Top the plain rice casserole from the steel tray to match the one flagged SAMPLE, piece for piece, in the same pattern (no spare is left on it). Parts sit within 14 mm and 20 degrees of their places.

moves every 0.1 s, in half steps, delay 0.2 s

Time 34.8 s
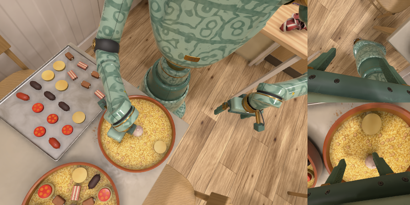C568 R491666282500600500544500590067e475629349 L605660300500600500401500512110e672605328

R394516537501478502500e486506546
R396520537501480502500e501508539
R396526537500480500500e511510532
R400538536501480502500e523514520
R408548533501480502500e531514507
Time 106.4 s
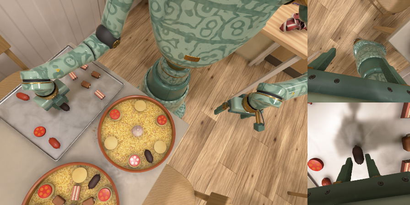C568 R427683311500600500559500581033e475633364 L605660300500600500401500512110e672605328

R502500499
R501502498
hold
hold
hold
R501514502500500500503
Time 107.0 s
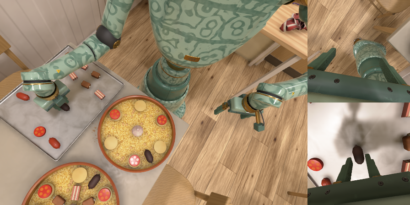C568 R427683310500600500559500581033e476633364 L605660300500600500401500512110e672605328

R500530500
R500532500
R500524500
R502514499
hold
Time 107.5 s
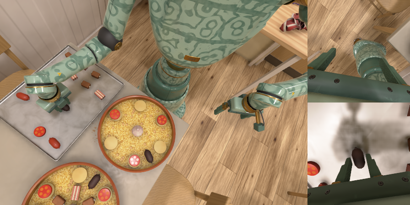C568 R427688310500600500559500581036e477633362 L605660300500600500401500512110e672605328

R500498500501500502500
R499498502
R501500502500500500497
R500500500500500500496
hold
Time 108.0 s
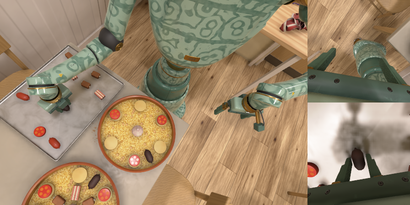C568 R428690310500600500559500581032e478634362 L605660300500600500401500512110e672605328

R500498500500500500497
hold
R501500502500500500497
hold
R500500500500500500497
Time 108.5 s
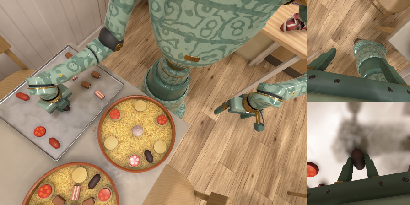C568 R428690310500600500559500581026e478634362 L605660300500600500401500512110e672605328

hold
hold
hold
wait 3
R502494499500498500497
R515470494500490500496
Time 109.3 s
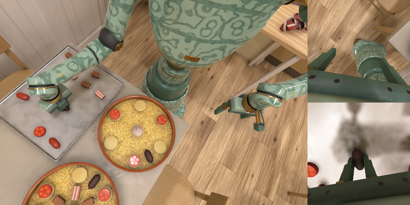C568 R428690310500600500559500581023e478634361 L605660300500600500401500512110e672605328

R535444485500480500509
R561438474500476500497e490500522
R582444466500474500500
R593454460499474498500
R598460457499474498496
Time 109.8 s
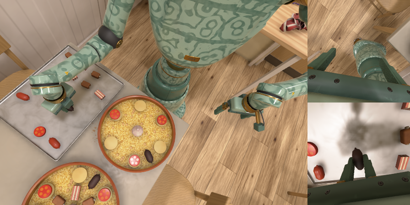C568 R439678305499600500545501589022e477634365 L605660300500600500401500512110e672604328

R602468456501476498509e504500484
R602474456501476498500e506498477
R603480453499474498509e514498471
R601486454500474500500e524498468
R591500461500474500500e533500470
